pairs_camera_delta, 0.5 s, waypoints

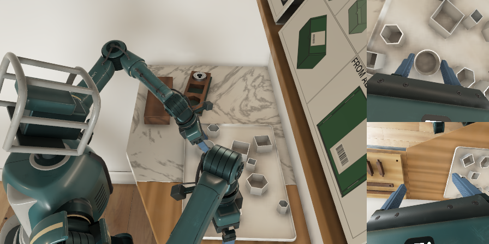R 73 237 861, 0 76 65, -27 -63 73, 110. L 79 78 1364, 49 63 61, 14 63 -76, 63. Base. Camera 986, 0 -76 -65

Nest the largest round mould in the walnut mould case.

L: position x=+0 y=-18 z=-14 grip=-11
